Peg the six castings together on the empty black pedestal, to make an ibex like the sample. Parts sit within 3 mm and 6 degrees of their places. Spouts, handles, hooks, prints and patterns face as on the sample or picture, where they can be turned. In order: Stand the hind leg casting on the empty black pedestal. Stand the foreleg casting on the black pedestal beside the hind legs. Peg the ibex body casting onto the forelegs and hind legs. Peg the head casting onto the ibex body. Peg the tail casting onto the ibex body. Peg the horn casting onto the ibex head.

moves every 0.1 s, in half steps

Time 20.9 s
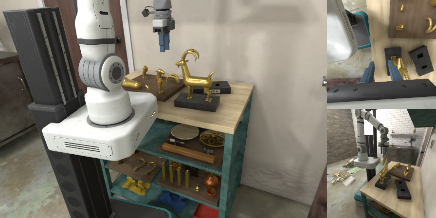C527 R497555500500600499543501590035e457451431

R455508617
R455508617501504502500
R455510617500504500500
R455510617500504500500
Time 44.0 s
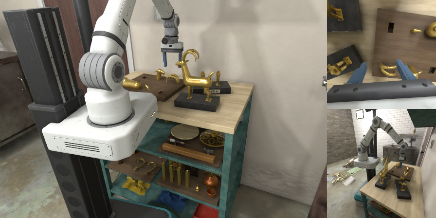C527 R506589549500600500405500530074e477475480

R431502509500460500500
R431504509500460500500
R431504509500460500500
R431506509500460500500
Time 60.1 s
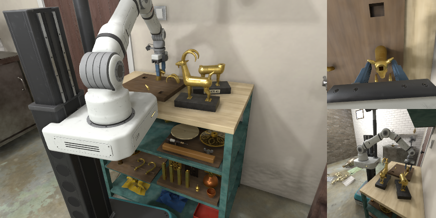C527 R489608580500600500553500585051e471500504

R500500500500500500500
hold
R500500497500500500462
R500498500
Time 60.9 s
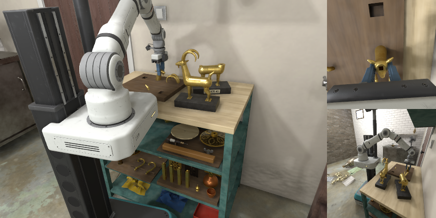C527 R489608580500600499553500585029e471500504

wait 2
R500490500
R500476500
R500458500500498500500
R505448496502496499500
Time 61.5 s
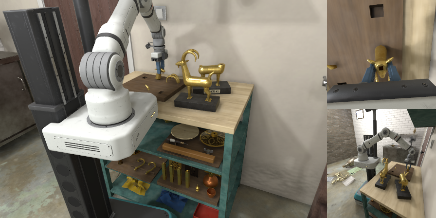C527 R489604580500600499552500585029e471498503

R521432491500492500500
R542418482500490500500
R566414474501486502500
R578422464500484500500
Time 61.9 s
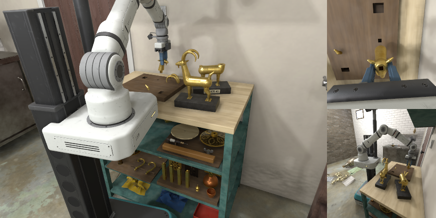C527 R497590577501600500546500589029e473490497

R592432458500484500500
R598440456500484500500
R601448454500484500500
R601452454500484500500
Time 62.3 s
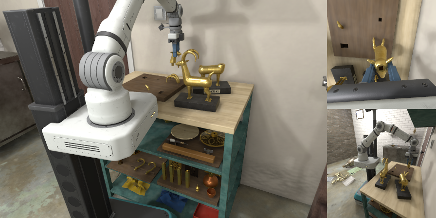C527 R516577568500600500536500593029e481485489

R604456454500486500500
R605460453500486500500
R607464452499484498500
R607470452499484498500
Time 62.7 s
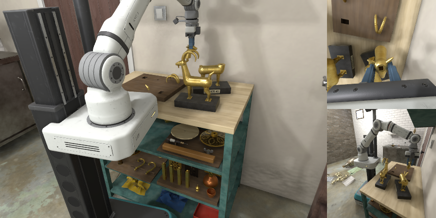C527 R537570559500600500526500597029e490484484

R607474452500484500500
R608478450500484500500
R611484451500484500500
R610490452499484498500
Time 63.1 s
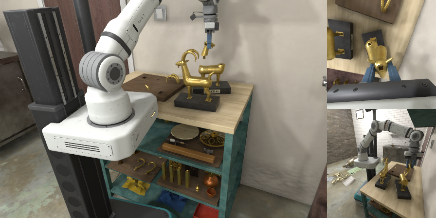C527 R559565550500600500515500599029e501488480

R601504454500486500500
R587514459500488500500
R559522471500490500500
R532522485
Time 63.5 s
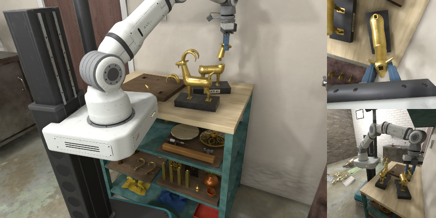C527 R577568542500600500506501600029e511496478

R508514497
R502504499
hold
hold
R498498501500498500500
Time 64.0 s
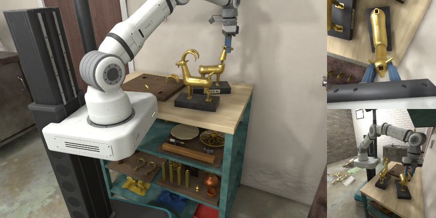C527 R578570542500600499505501600029e512497478

hold
hold
R497502500
R496504498502500499500
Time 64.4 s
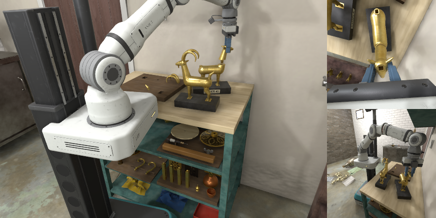C527 R578570542500600499504501600029e512497478

R496508498
R499510498
R500518500
R500522500
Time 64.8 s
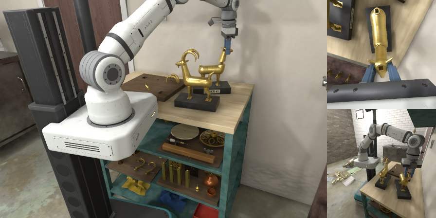C527 R578572542501600500504500600029e512496478

R498530501
R498540501
R498540501
R498534501
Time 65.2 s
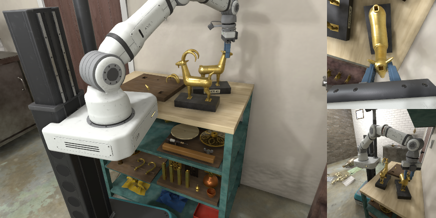C527 R578576542501600500504500600029e512498479

R497530502
R497528502
R497516500
R497504500
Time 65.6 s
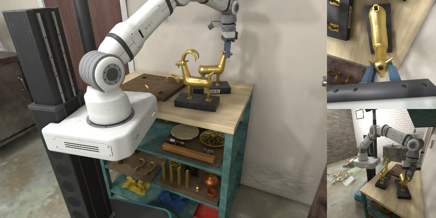C527 R578576542501600500504500600029e512498479

R497502500
hold
hold
R497502500500500500518
hold
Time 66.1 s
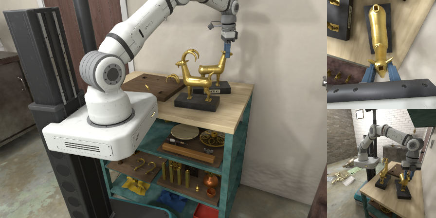C527 R578576542502600500504500600029e512497479

hold
hold
hold
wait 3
R500488500
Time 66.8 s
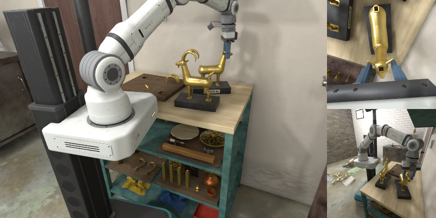C527 R577577542501600500504500600047e512497479

R500472500
R494446499500502500500
R480430500500504500500
R446440502500508500500
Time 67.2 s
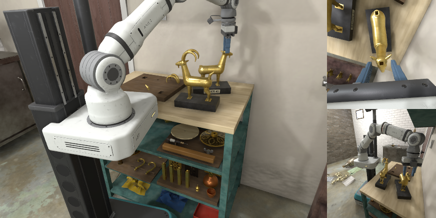C527 R576568542501600500506500600047e510494477

R408466503498512501500
R386492503498514501500
R384506502500514500500
R386518501500514500500
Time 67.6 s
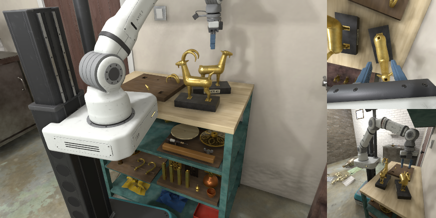C527 R556564542501600500514500599047e498481474

R387524502501514502500
R387530505500514503500
R388532504500514503500
R388536504500514500500
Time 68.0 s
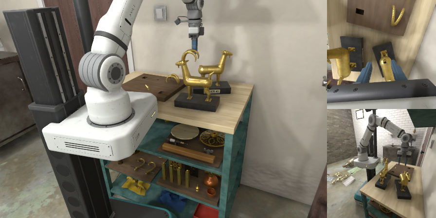C527 R534570542501600500524500597047e486473472

R390536503500516500500
R390540503500514500500
R393542503500514503500
R393546503500514503500
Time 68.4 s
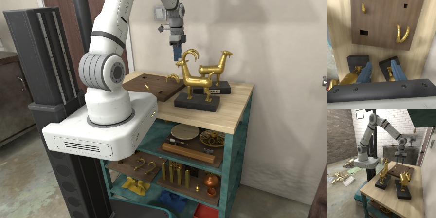C527 R512578542501600500534500594047e477469473

R394546502501514502500
R394550502500514500500
R397554502500514500500
R401560504500514500500
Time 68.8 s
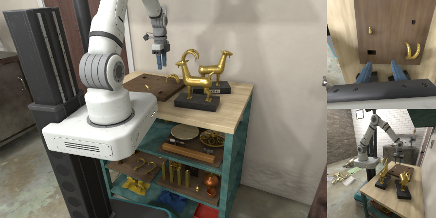C527 R490588542501600500543500590047e469469476

R406564503501514502500
R419566500501514502500
R436566499500512503500
R462554500498508501500
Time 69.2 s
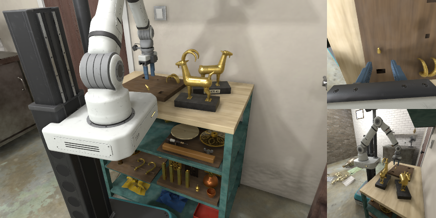C527 R474601542500600500551500586047e463473483

R480538500500506500500
R494518499
R500506500
hold
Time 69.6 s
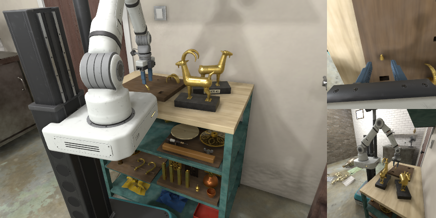C527 R471607542501600500554500584047e462476486

hold
hold
R500508500500500500488
R500522500
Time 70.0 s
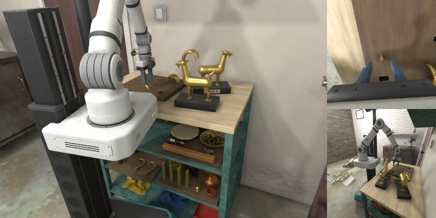C527 R472608542500600500554500584047e462476486

R500538500
R501546502501498502500
R500540503
R500528500
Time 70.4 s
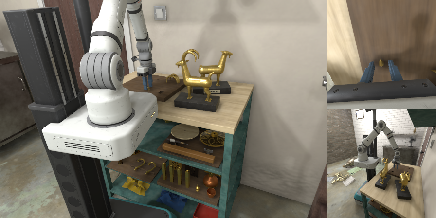C527 R472616543500600500553500585035e463480491

R500514500
hold
R500500500
hold
hold
